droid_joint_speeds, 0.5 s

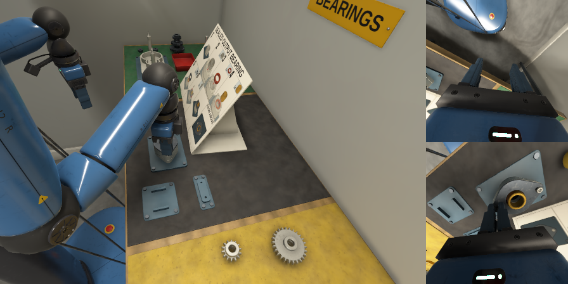R joints -26 -13 120 0 -107 68, 324 -96 61, 0 0 -100, 67 74 0, 9. L joints 0 -38 142 0 -105 0, 205 216 99, 0 0 -100, 0 100 0, 60. Torso joints 804. Base. Camera 119 -483 537, 50 49 -71, 76 -64 9

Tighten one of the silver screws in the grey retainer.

[0.00, -0.01, 0.00, 0.00, 0.01, 2.08, 1.00, 0.00, 0.00, 0.00, 0.00, 0.00, 0.00, 0.36, 0.000, 0.000, 0.000, 0.000]
